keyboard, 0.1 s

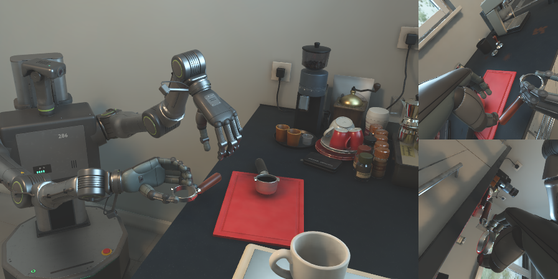R -59 586 915, 84 -1 -55, 54 -9 83, 53, tips 18 20 148, 27 100 150, 5 82 147, -15 87 145, -33 89 130. L 27 508 1010, 8 100 2, -64 4 77, 46, tips 18 -24 148, 25 -88 149, 5 -87 149, -15 -88 145, -33 -90 130. Camera 657, 1 43 90, 100 -2 0

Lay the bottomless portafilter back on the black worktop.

R> d3 f4 w1 q1 x15
